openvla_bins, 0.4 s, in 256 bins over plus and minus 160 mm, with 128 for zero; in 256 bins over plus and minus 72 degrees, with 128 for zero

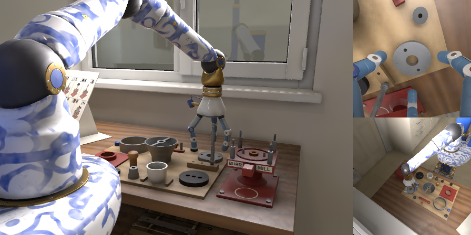R 108 79 923, 0 97 22, 97 -5 23, 90, tips 0 -53 147, 46 26 147, -46 27 147. Camera 352, 0 -97 -23

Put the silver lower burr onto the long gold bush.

128 137 130 128 128 128 163 128 128 128 128 128 128 128 128 128
